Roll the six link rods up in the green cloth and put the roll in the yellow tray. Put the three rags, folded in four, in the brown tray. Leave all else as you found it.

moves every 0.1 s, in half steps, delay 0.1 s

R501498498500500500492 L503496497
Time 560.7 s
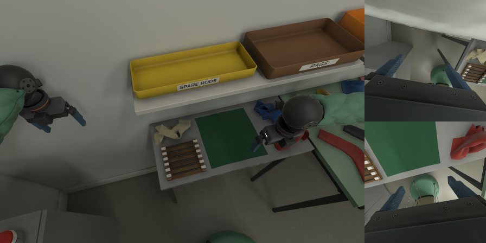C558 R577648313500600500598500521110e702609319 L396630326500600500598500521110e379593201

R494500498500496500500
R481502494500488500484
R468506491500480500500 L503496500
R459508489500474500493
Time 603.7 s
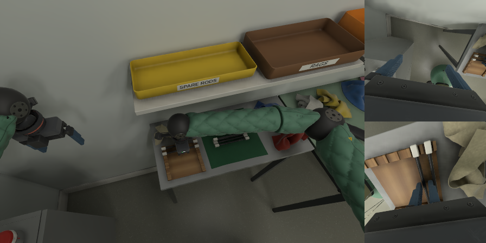C558 R496683324500600500476500597016e623630324 L400630307500600500598500521110e383593183

hold
hold
hold
R503490500
R504484498
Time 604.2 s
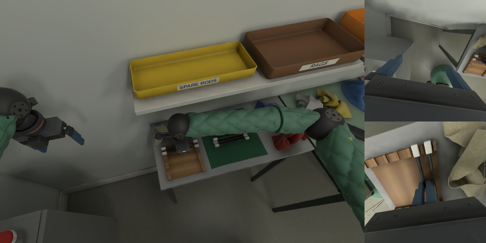C558 R496683325500600500476500597006e623630324 L400630307500600500598500521110e383593183

R504476498
R504476498
R506478500
R508482499
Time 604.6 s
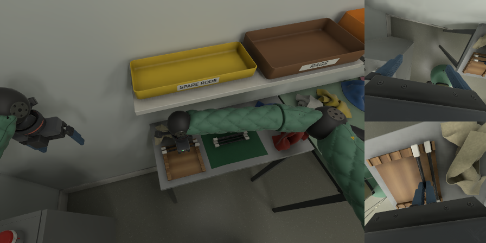C558 R497679325500600500476500597006e624628324 L400630307500600500598500521110e383593183

R514488502
R524490505
R540492508
R553492512e541498501
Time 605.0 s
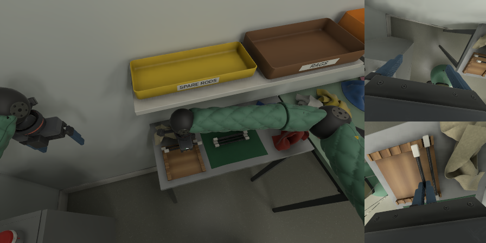C558 R500677326500600500476500597006e626628324 L400630307500600500598500521110e383593183

R563494512 Le502500513
R572494515
R575492514
R576498516
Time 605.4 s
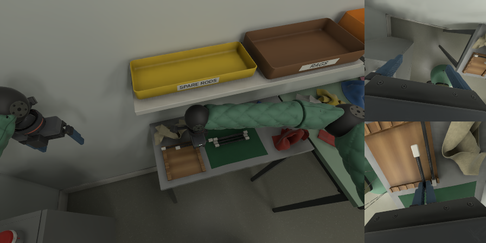C558 R516677329500600500476500597006e642626324 L400630307500600500598500521110e383593183

R573494516
R569496515
R566498512
R565498514
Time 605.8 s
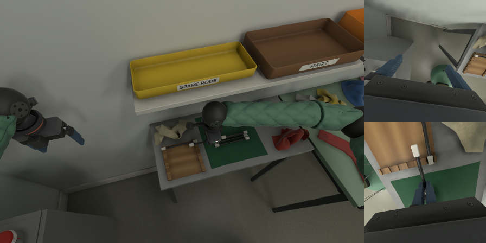C558 R530676332500600500476500597006e656627322 L400630307500600500598500521110e383593183

R568498514
R569500515
R569502515e551504486
R565502514e547502485
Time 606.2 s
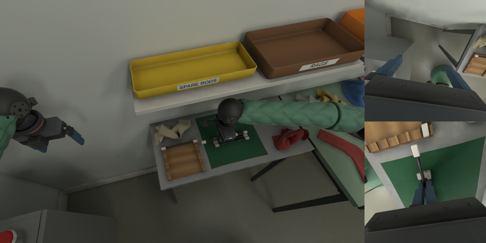C558 R544677335500600500476500597006e669628319 L400630307500600500598500521110e383593183

R560502513e547504485
R552502508
R540508506
R524500505
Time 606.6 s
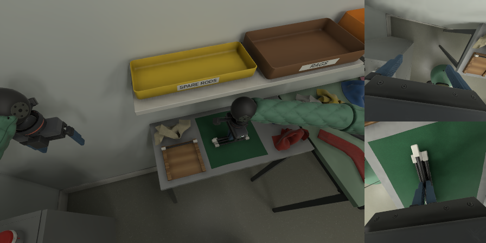C558 R554678338500600500476500597006e679628316 L400630307500600500598500521110e383593183

R514504502
R507506501
R503506500
R501506498
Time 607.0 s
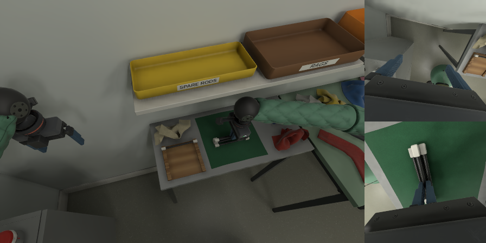C558 R556680338500600500476500597006e680629315 L400630307500600500598500521110e383593183

R503506497
R503506497
hold
hold
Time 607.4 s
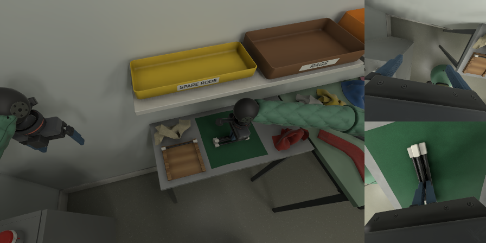C558 R556681338500600500476500597006e680630315 L400630307500600500598500521110e383593183

hold
R501496498500500500510
hold
hold
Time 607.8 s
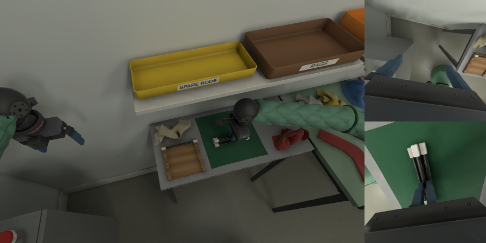C558 R556681338500600500476500597016e680630315 L400630307500600500598500521110e383593183

R503498500
hold
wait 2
R498492499
R497486497
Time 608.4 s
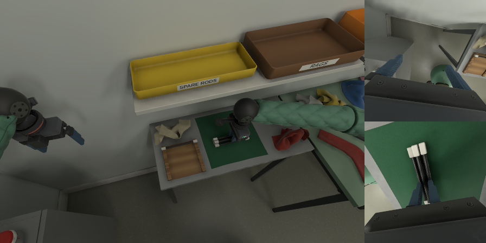C558 R556681338500600500476500597016e680630315 L400630307500600500598500521110e383593183

R494480498
R493480496
R491482495
R488486495
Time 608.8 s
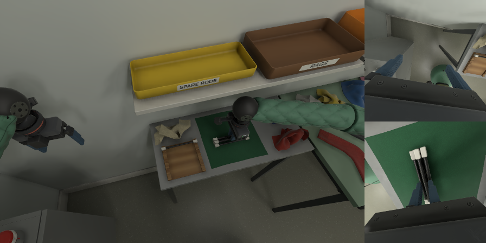C558 R554678338500600500476500597016e679628316 L400630307500600500598500521110e383593183

R480490496
R466494494
R450496491e445498518
R435496489
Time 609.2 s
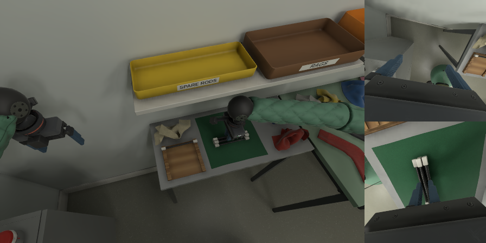C558 R547677337500600500476500597016e672627318 L400630307500600500598500521110e383593183

R423494489
R414494489
R413496488
R413498488e408504515
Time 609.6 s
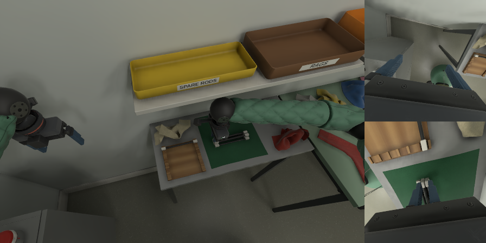C558 R530676335500600499476501597016e655627322 L400630307500600500598500521110e383593183

R418496487e411500511 Le502496513
R425496488e418502509
R437500490e428506507
R437496493 Le503500515
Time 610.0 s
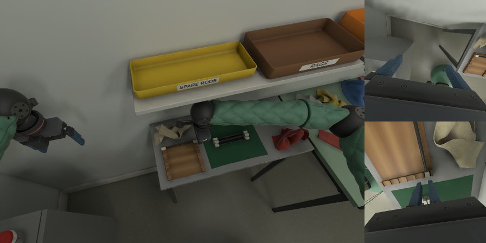C558 R513676333500600499476501597016e639626324 L400630307500600500598500521110e383593183

R441500491
R443500490
R448508490
R453504493
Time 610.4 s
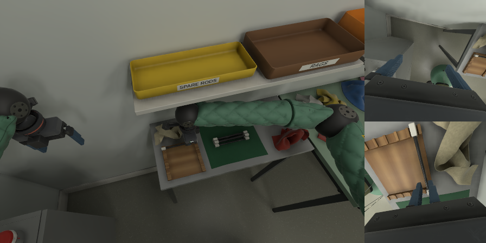C558 R503677331500600499476501597016e630626324 L400630307500600500598500521110e383593183

R467504495
R477504496
R488508495
R495510496
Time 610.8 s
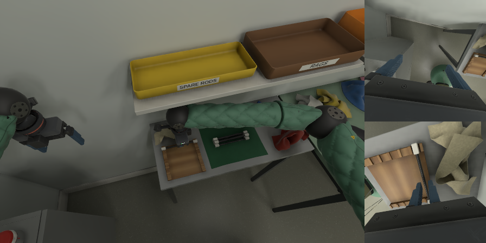C558 R495679331500600500476501597016e622627324 L400630307500600500598500521110e383593183

R501514498
R500514500
R500512497
R500508497
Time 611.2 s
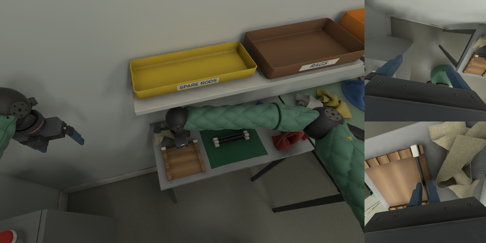C558 R495682331500600500476500597016e621629324 L400630307500600500598500521110e383593183

hold
hold
R503496500500500500484
hold
hold
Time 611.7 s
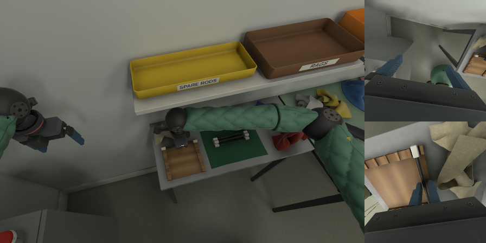C558 R495683331500600500476500597016e621630324 L400630307500600500598500521110e383593183

hold
hold
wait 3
R504490498
R504484498
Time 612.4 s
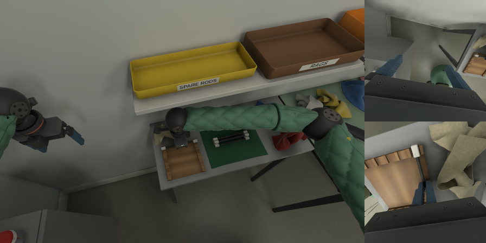C558 R495683331500600500476501597006e621630324 L400630307500600500598500521110e383593183

R504478498
R504476498
R506478500
R508482499
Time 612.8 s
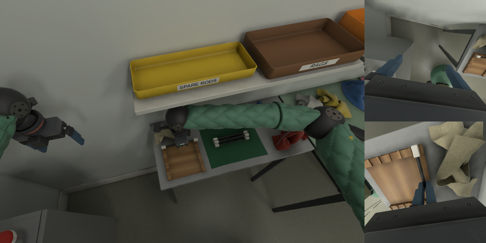C558 R495679331500600500476500597006e622628324 L400630307500600500598500521110e383593183

R516486500
R527488499
R541490498
R555490500
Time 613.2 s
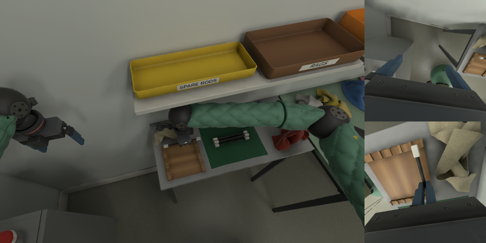C558 R500677331500600500476500597006e627627324 L400630307500600500598500521110e383593183

R567492499e552504500
R577492500e564498500
R579494500 Le502498513
R578494501
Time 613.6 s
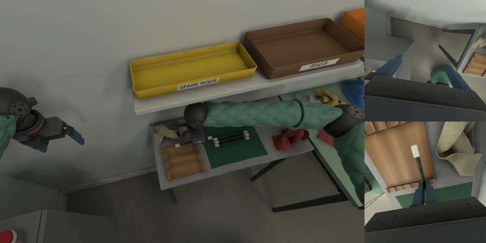C558 R515676331500600500476500597006e642626324 L400630307500600500598500521110e383594183

R575492502500500500500
R574500500
R570498505
R567498505
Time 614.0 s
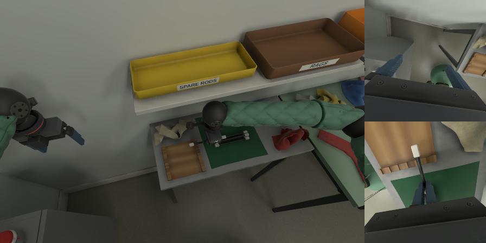C558 R530676332500600500476500597006e656626322 L400630307500600500598500521110e383593183

R570500505
R571500506
R571502506
R569502506
